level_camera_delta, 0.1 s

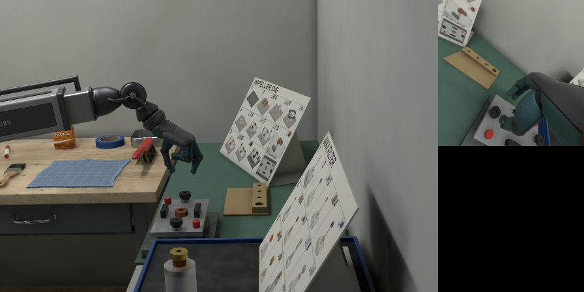R -118 515 1572, 1 100 0, 99 -1 -11, 42, tips 15 19 122, 24 76 123, 7 76 123, -8 31 78, -18 32 70. Base. Camera 1573, -1 28 96, 100 4 0

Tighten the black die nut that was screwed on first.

R500495500500494500501t500500500m500500500r500500500l500500500 B500500500
